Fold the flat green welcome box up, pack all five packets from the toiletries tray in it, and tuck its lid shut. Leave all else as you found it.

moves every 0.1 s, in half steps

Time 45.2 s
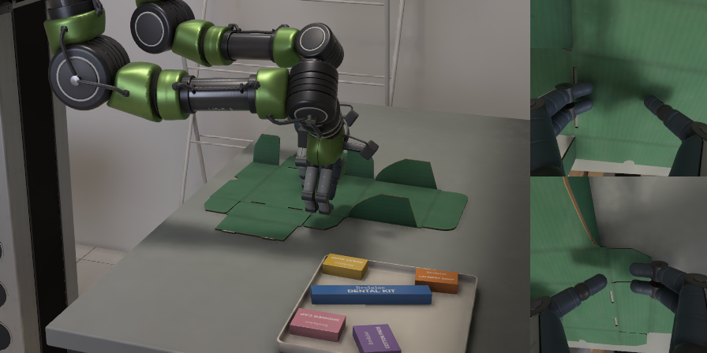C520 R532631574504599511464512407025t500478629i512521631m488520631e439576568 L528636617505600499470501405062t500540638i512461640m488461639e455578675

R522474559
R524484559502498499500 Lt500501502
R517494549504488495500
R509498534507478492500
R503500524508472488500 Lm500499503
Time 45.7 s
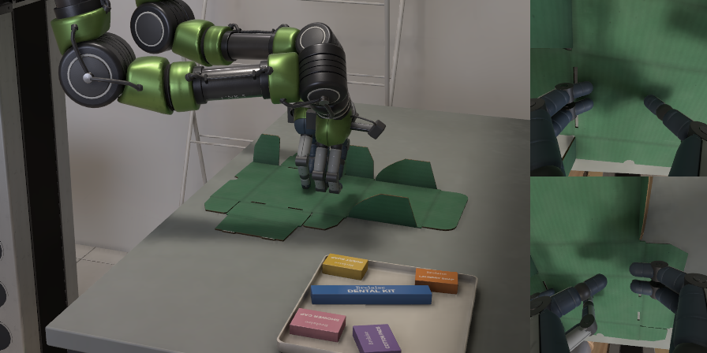C520 R536628586506599513471514405025t500478629i512521631m488520631e442576570 L528636617505600499470500405062t500540639i512461640m488461640e455578675

R500502521508470488500
R500502521508470488500
R500504521508472488500
R504516520507480492500
R504530520506490495500
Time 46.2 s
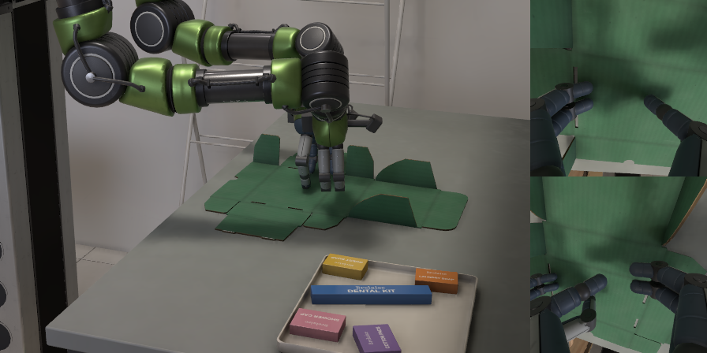C520 R536629591511597520493521403025t500478629i512521631m488520631e443576570 L528636617505600499470500405062t500540639i512461640m488461640e455578675

R506538516
R505538512 Lt500501500
R505532506
R503528503
R502520501 Lm500498503
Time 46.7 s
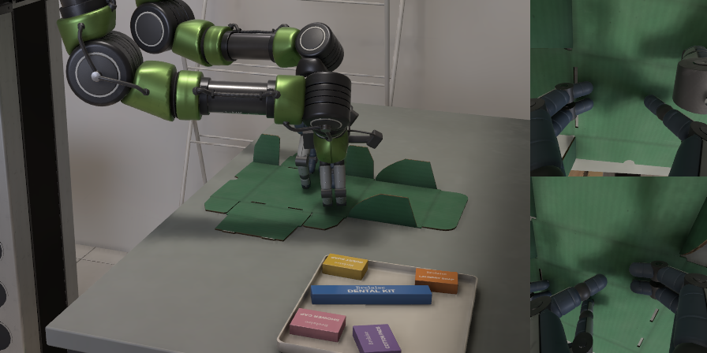C520 R537636593512597522494523403025t500478629i512521631m488520631e444575570 L528636617505600499470501405062t500541639i512461640m488461640e455578675

R500508500 Lt500500501
R496484493498506499500
R494464484496512501500
R493452469491520502500
R489454459489524503500
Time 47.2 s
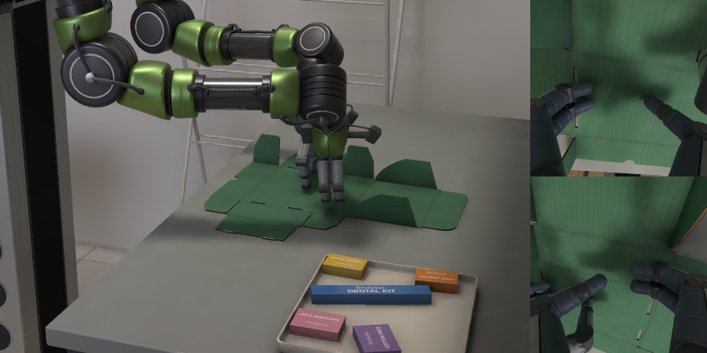C520 R536632591513597519488520403025t500478629i512521631m488520631e442576570 L528636617505600499470501405062t500540639i512461640m488461640e455578675

R486468450487528502500
R487482446487528502500
R489494461489522503500
R496500480 Lm500498502
hold
